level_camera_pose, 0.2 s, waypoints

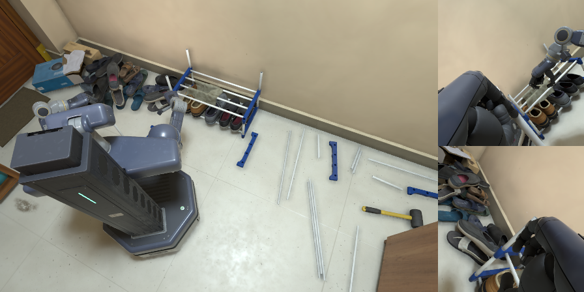R -360 1212 962, -17 94 30, -44 -34 83, 18, tips 17 23 107, 17 70 108, 6 43 74, -10 41 66, -21 39 60. L -665 1009 782, 43 88 22, -69 48 -55, 0, tips 21 -44 80, 16 -56 127, 6 -44 75, -10 -40 67, -22 -38 60. Base. Camera 1586, -5 88 48, 100 5 0
R410803491483594530456466583018t500500500i500500500m500500500r500500500l500500500 L334752446543588522431548445000t500500500i500500500m500500500r500500500l500500500 B500500500

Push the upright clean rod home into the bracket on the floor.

R410803491483594530456466583019t500501500m500500499r500500499 L334753445540589519430544444000i508528489r500501500l500500501
